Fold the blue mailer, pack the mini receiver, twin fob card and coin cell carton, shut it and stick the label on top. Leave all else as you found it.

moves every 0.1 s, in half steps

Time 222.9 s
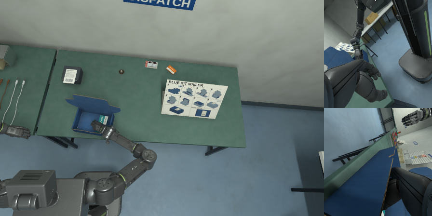C568 R434854349506587549401500513076t513495605i518583605m503583605r490583602l477581589e516803286 L328825319501600499400501508034t512484604i518437606m504437605r490438602l477435592e284770254

hold
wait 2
R504498498
hold
hold
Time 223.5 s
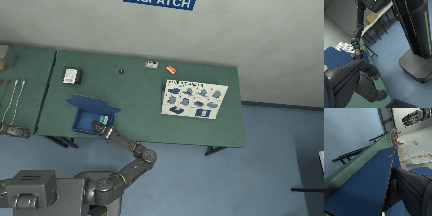C568 R434854349506587549401500513075t513495604i518583605m503583605r490583602l477581589e516803286 L328825319501600499400501508034t512484604i518437606m504437605r490438602l477435592e284770254

hold
R500478498 L484486502502484500500t500503500i500497500m500497500r500496500l500497500
R500452498 L466476505502470498500t500508500i500491500m500491500r500491500l500491500
R500414496 L452466507504458498500t500514500i500486500m500486500r500486500l500487499
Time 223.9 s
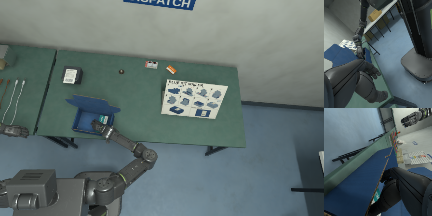C568 R434850349506587549401500513075t513495604i518583605m503583605r490583602l477581589e517802286 L325823320502600500400502498044t512489604i518432606m504432605r489432602l477429592e284768252

R498386492 L446464507504454498500t500517500i500483500m500483500r500483500l500486497
R498366490 L444464507504452498500t500516500m500485500r500487500l500489496
R502364488 L444464509504452498500i500492500r500491500l500493497
R523386468 L444464509504452498500i500495500r500495500
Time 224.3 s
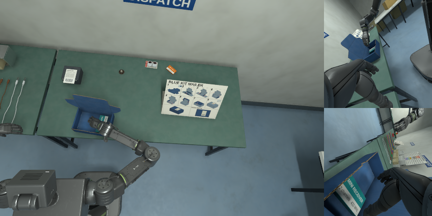C568 R434832348506587550401500513075t513495604i518583605m503583605r490584602l477581590e519795289 L317818321503600502403503475077t512506604i518417606m504416605r489417602l477416588e283762245

R547416449498502500500 L444462509504452498500
R569442435492512504500 L446462507504452498500
R583458434484524510500 L446462507506452498500
R595472446478532514500 L446462507506452498500
